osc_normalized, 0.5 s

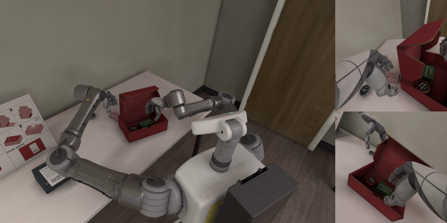R 591 -28 925, 12 11 -99, 98 17 14, 46, tips 13 19 134, 25 81 135, 6 82 135, -12 82 131. L 738 146 930, -16 -37 -92, -83 55 -8, 60, tips 12 -13 134, 25 -89 136, 6 -89 136, -12 -89 131. Base. Camera -258 470 1748, 64 -45 -62, -52 -85 9

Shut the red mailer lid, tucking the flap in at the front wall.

[-0.122, -0.018, 0.617, 0.023, 0.068, 0.208, 0.35, 0.004, 0.030, -0.004, -0.001, -0.018, 0.002, 0.000, -0.021, -0.006, 0.000, 0.000, 0.000, 0.060, 0.020, -0.057, 0.181, -0.247, -0.460, -0.17, 0.000, 0.000, 0.000, 0.000, 0.000, 0.000, 0.000, 0.000, 0.000, 0.000, 0.000, 0.000, 0.000, 0.000, 0.000]
